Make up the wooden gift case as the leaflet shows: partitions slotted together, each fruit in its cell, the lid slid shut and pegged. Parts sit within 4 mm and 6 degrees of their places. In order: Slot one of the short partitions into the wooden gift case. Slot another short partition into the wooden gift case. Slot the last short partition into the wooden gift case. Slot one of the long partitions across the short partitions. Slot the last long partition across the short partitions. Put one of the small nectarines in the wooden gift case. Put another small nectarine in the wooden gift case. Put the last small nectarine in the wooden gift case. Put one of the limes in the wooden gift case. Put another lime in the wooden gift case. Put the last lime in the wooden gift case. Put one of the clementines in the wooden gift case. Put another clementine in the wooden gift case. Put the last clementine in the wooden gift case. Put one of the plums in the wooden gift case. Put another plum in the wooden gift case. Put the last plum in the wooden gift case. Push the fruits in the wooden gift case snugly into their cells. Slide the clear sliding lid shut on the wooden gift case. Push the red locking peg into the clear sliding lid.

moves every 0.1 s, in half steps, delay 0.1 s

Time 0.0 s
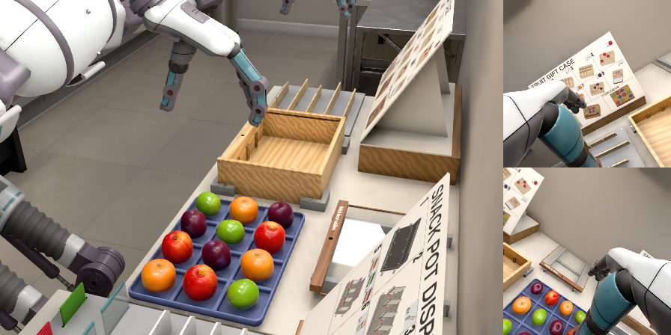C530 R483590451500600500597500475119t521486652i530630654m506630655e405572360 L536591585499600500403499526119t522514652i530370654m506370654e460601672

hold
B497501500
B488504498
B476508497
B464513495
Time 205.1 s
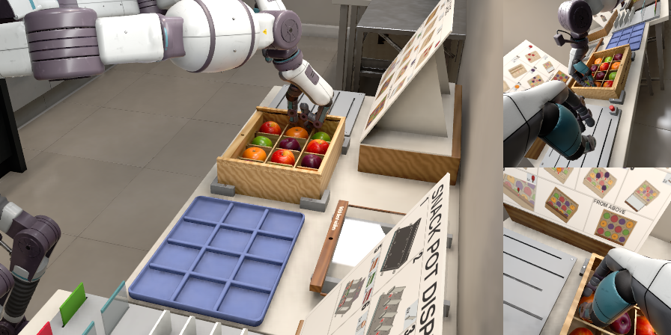C530 R527647559479592532591531471004t521541653i524575655m509555593e421576481 L510627613500600500455500589015t522460653i534424655m509424654e418613700

R511436485496510502500
R509452485494520506500
R507480484489528507500
R509496487487532509500e510508537
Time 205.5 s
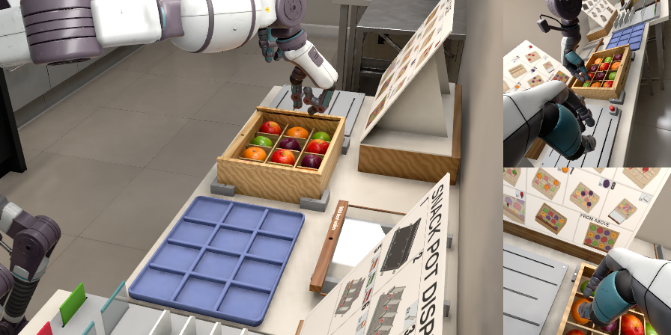C530 R529637556479593531586532461004t521541653i524575655m509555593e421570483 L510626613500600500455500589015t522460653i534424655m509424654e418614700

R509498487487534509500e513518539
R509500487487534509500e513524543 Le500500500
R507500486487534509500e513526547
R507504488487532509500e513530551
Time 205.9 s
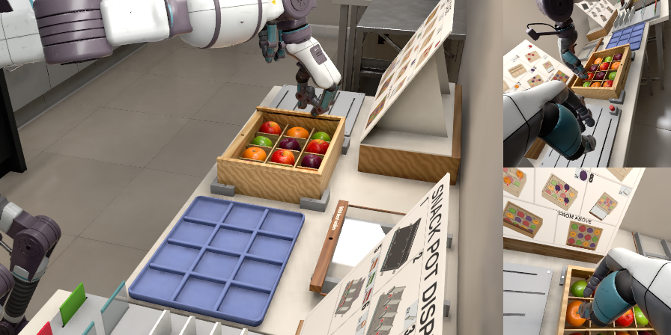C530 R531636552481594528572533438004t521541653i524575655m509555593e423572491 L510627613500600500455500589015t522460653i534424655m509424654e418614700

R505512490487528507500e513530549
R502524494492520505500e510532533
R500530498494512504500e507534520
R498526500e503528508
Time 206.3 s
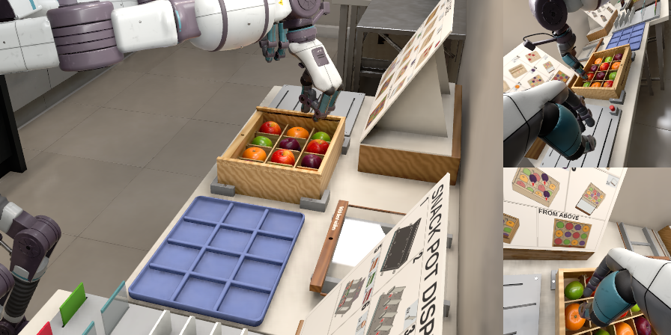C530 R532639551481595526558532425004t521541653i524575655m509555593e425578499 L510627613500600500455500589015t522460653i534424655m509424654e418613700

hold
hold
hold
hold
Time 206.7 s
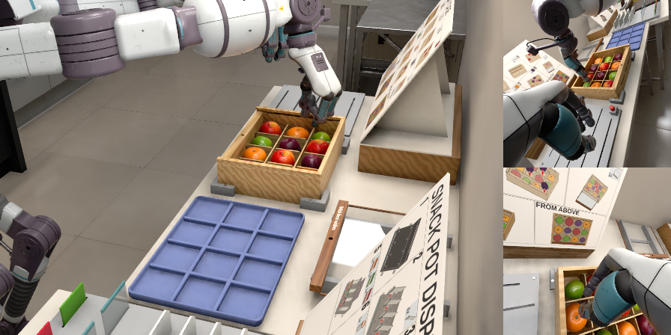C530 R532641551481595525557531424004t521541653i524575655m509555593e426582500 L510627613500600500455500589015t522460653i534424655m509424654e418613700

R500518502e502520498
R500536506e504540498
R500540506e504534500
R502528504
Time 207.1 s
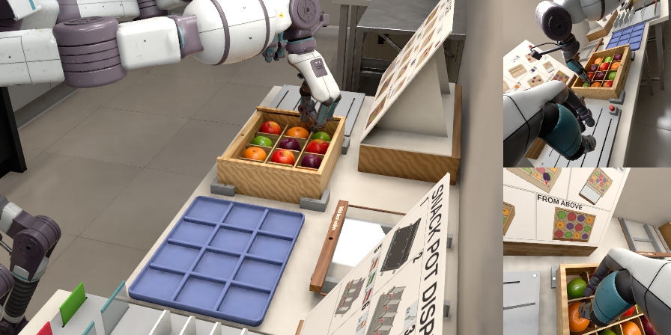C530 R532646551481595525557531424004t521541653i524575655m509555593e426585500 L510627613500600500455500589015t522460653i534424655m509424654e418614700

R506514502
R510508505
R512502503
R512496501
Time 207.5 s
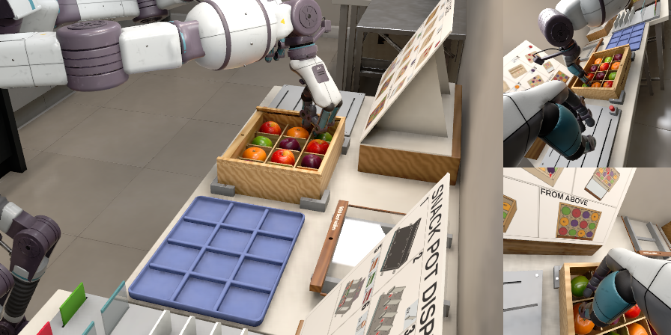C530 R533648552481595525557531424003t521541653i524574654m509555593e426588502 L510626613500600500455500589015t522460653i534424655m509424654e418613700

R508478499
R505458492498502498500i499502501
R498444470492504493500
R489446449485506491500
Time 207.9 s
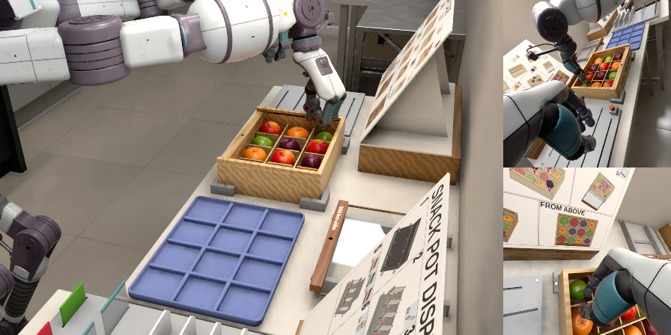C530 R535643551482596524556529423004t521541653i524576655m509555593e426586505 L510627613500600500455500589015t522460653i534424655m509424654e418613700

R482466435477508486500i500499500
R477490428471510484500e491486429
R475500424469512484500
R475500424469512484500e488478445
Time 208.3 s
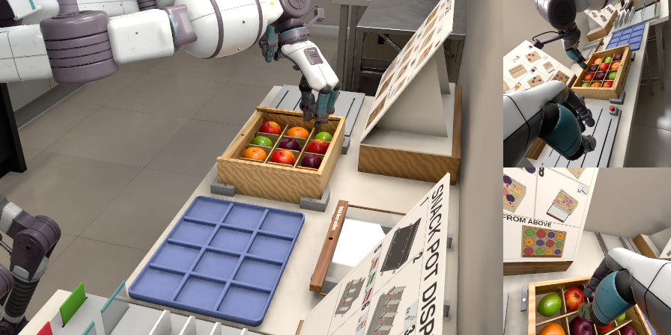C530 R531637536494600507553509416004t521541653i524575655m509555593e424580491 L510627613500600500455500589015t522460653i534424655m509424654e418614700

R475498426469512484500e485466455
R473500426467512484500
R475506426469510484500
R479514430471510486500
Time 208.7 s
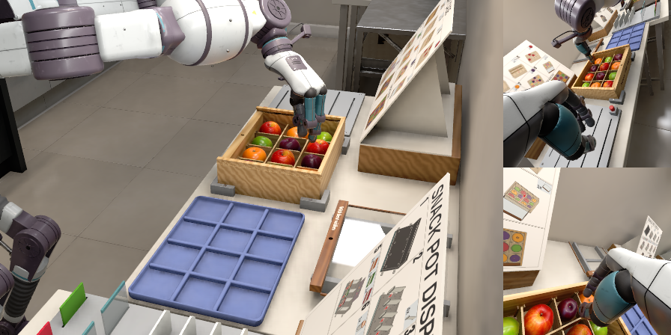C530 R526637519507598484545483413004t521541653i524575655m509555593e421575480 L510627613500600500455500589015t522460653i534424655m509424654e418614700

R487522449481508491500
R494528474488504495500
R499522490
Re500496504
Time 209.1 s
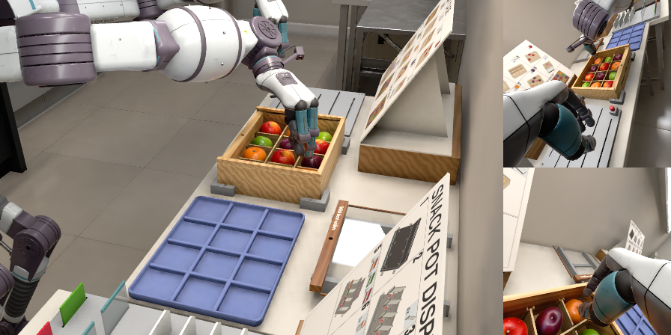C530 R524641509513595472540469414004t521541653i524575655m509555593e420576474 L510627613500600500455500589015t522460653i534424655m509424654e418614700

hold
hold
R500518498
R502534494
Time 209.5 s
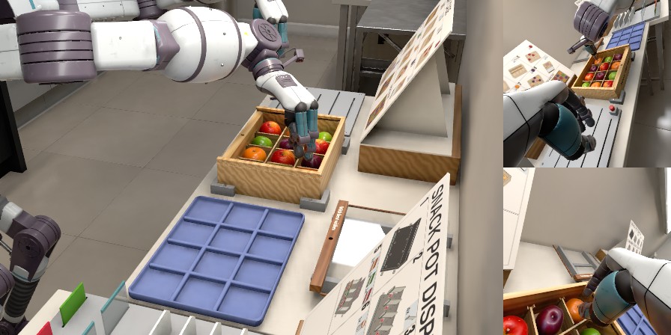C530 R524642509513595472540469414004t521541653i524575655m509555593e420576475 L510627613500600500455500589015t522460653i534424655m509424654e418613700

R503538492500502500500
R500528494
R500514494
R503500492
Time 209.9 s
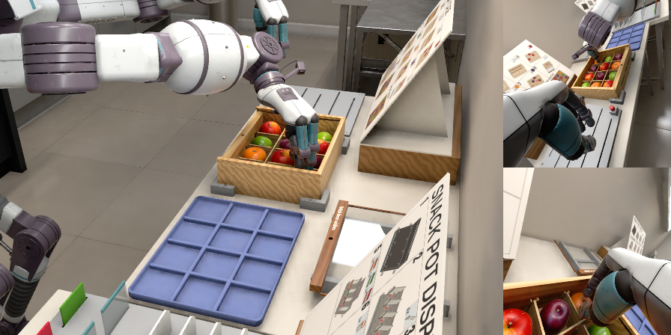C530 R524649508512595472539469413003t521541653i524575655m509555593e420580475 L510627613500600500455500589015t522460653i534424655m509424654e418613700

R502486496
R498470504
R487448509506500502500e491466489
R473438514512500505500e485458479
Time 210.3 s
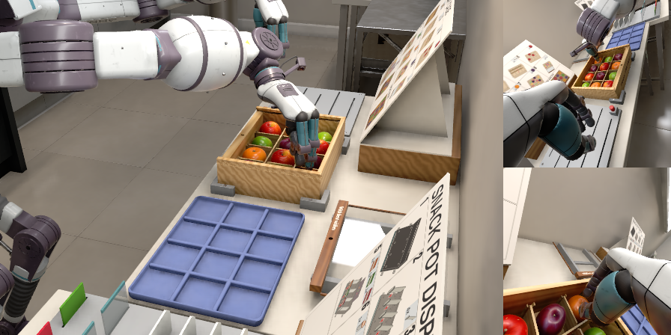C530 R524645508512595472539469413003t521541653i524575655m509555593e420579474 L510627613500600500455500589015t522460653i534424655m509424654e418613700

R457452513521500509500e482470463
R445478512529500514500e478488446
R437498510533500516500
R437502510533500516500
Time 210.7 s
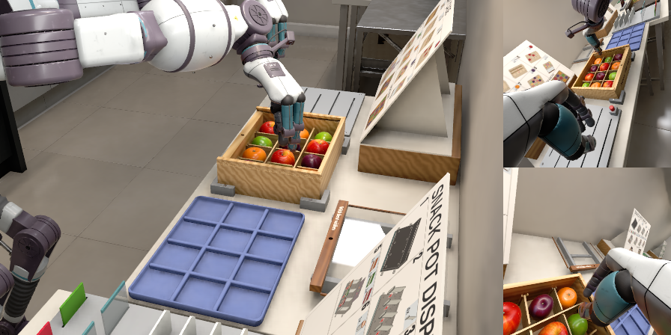C530 R514636511506599488541487410003t521541653i524575655m509555593e416573467 L510626613500600500455500589015t522460653i534424655m509424654e418613700

R441506510533500516500
R445510510531500516500e477516448 L500500500
R461522509521500511500
R480530507512500507500
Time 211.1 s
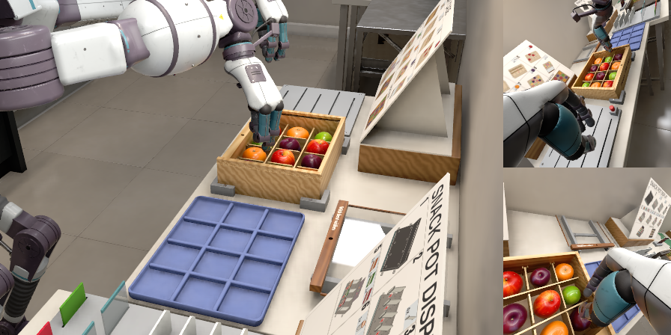C530 R502638514496599510541510410003t521541653i524575655m509555593e411575454 L510627613500600500455500589015t522460653i534424655m509424654e418613700

R494522504
R498510500
hold
hold
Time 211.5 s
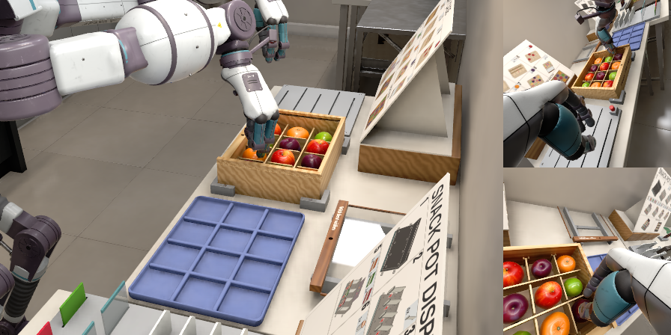C530 R500641515494599513541514410003t521541653i524575655m509555593e410578452 L510627613500600500455500589015t522460653i534424655m509424654e418614700

R498520502
R498538504
R498540504
R496526504
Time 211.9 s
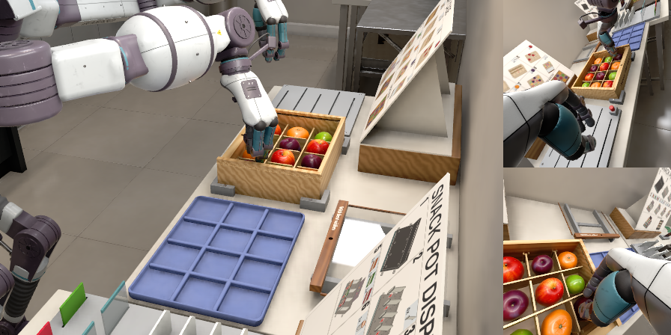C530 R500646516494599513541514410003t521541653i524575655m509555593e411581451 L510627613500600500455500589015t522460653i534424655m509424654e418614700

R494510504
R492498503i500501500
R496478500e496484498
R500456496500498500500e494472498
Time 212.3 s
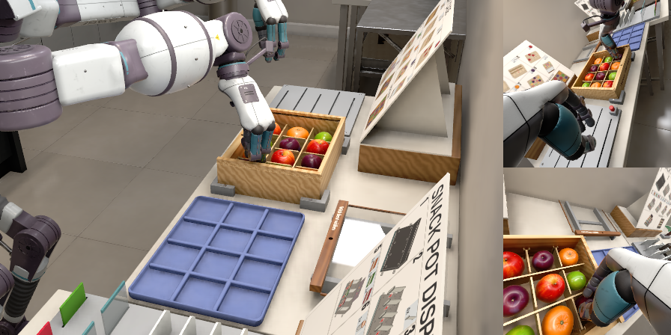C530 R498648516494599513541514410003t521541653i524575655m509555593e411582451 L510627613500600500455500589015t522460653i534424655m509424654e418614700

R503442490500488498500e487466487
R501444486500478498500e481468479
R499460480500468498500
R499478478500464498500
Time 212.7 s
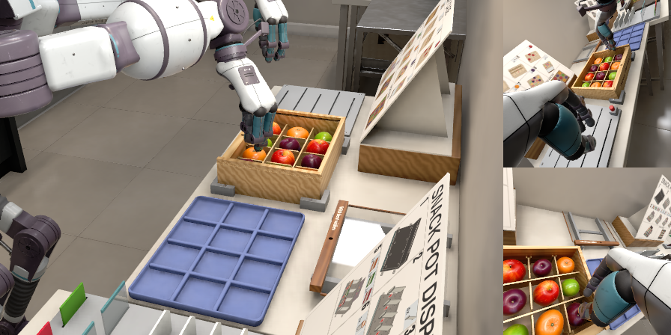C530 R499636514494599512551513415004t521541653i524575655m509555593e408576449 L510626613500600500455500589015t522460653i534424655m509424654e418613700

R499494478500462498500
R501492478500460496500
R499490480500460496500
R499490480500462496500e469498460
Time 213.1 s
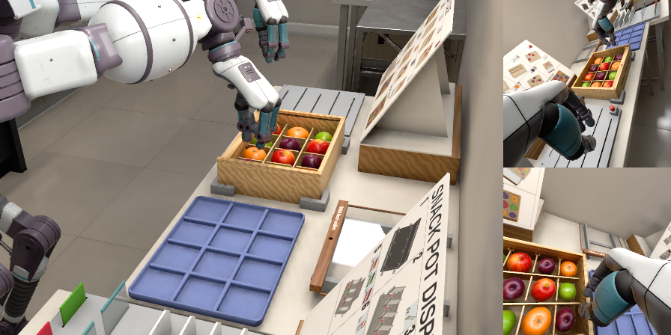C530 R499634509493599509573511433004t521541653i524575655m509555593e402575440 L510627613500600500455500589015t522460653i534424655m509424654e417613700

R499490480500462496500
R499490478500462496500
R499490478500460496500
R499490478502460496500
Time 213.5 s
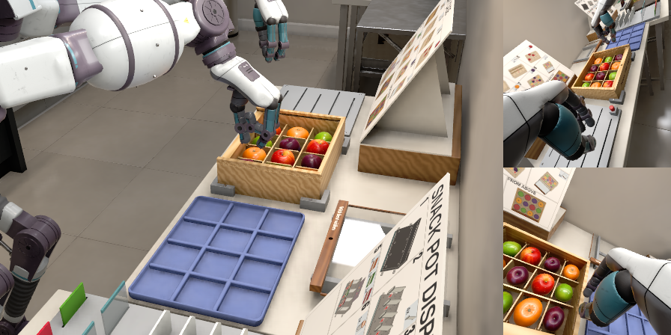C530 R499632505493600506590509456004t521541653i524575655m509555593e396576432 L510627613500600500455500589015t522460653i534424655m509424654e418613700

R499490478502462496500e470510466
R499492478500462496500e472506470
R499492480500462496500e470506470
R499490480502462496500e476512474
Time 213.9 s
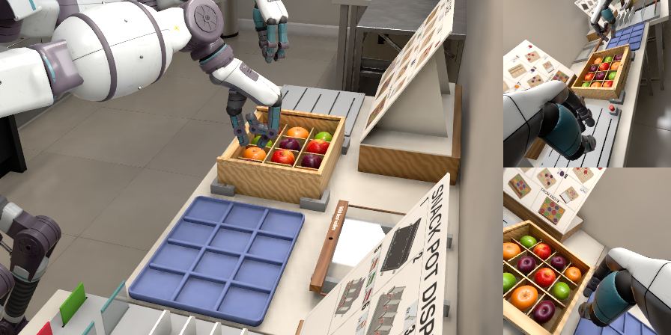C530 R499630500494600503598507484004t521541653i524575655m509555593e390578425 L510627613500600500455500589015t522460653i534424655m509424654e418614700

R497492478502462498500
R497492478500462498500
R501488478500462496500
R499490478500460496500
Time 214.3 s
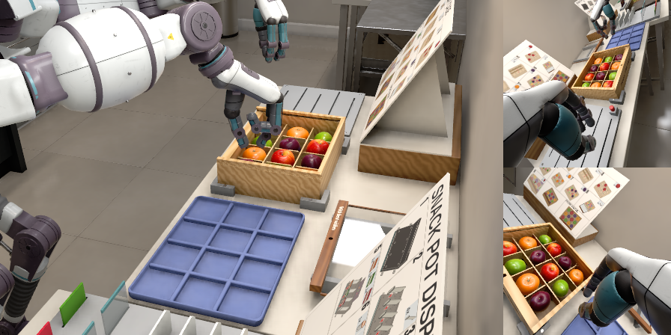C530 R498627496495600502599504512004t521541653i524575655m509555593e385580420 L510627613500600500455500589015t522460653i534424655m509424654e418614700

R497492478500460498500e487514487
R499492480500462498500e489514489
R499490480500462496500e493516491
R499494478500462498500e496522494
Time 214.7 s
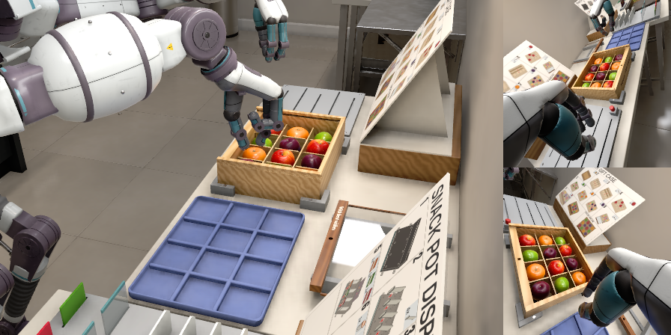C530 R498626492498600500592502540004t521541653i524575655m509555593e382583417 L510627613500600500455500589015t522460653i534424655m509424654e418613700

R499490478500462498500e496516496
R499492482500464498500e502516500
R499492486500472498500e500508500
R501496490500480498500
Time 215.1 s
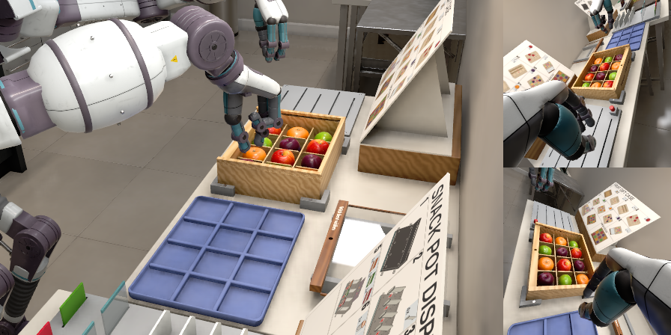C530 R498624487500600499578500563004t521541653i524575655m509555593e381587416 L510627613500600500455500589015t522460653i534424655m509424654e418613700

hold
hold
hold
hold
R499508520498500506500
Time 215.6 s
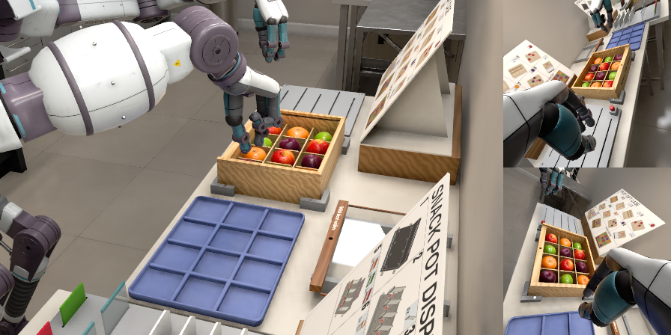C530 R498623486501600500574500568004t521541653i524575655m509555593e382588416 L510627613500600500455500589015t522460653i534424655m509424654e418613700

R497516542493500510500
R497524570487500513500
R498530586485500515500e555478552
R495534598483500517500e564476564
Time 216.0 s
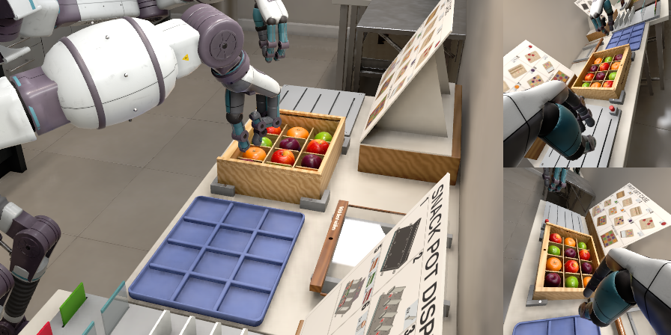C530 R497626494495600495573507568004t521541653i524575655m509555593e387587421 L510627613500600500455500589015t522460653i534424655m509424654e418613700

R495536598483500519500e563480570
R496538592485500517500e559486570
R495542578487500515500e548494561
R495542550491500509500
